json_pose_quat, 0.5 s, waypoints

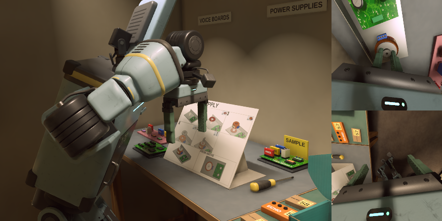R 368 -370 298, 0 0 -100, -57 -82 0, 110. L 358 614 58, 0 -1 -100, -99 -14 0, 21. Base. Camera 444 -1173 518, -15 97 -20, 99 15 -5
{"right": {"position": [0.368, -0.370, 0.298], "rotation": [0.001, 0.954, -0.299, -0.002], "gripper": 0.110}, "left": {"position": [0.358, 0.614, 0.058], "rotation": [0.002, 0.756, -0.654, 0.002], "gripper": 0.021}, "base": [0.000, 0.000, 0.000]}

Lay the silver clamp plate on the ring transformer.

{"left": {"position": [0.359, 0.613, 0.068], "rotation": [0.002, 0.756, -0.654, 0.003], "gripper": 0.031}}
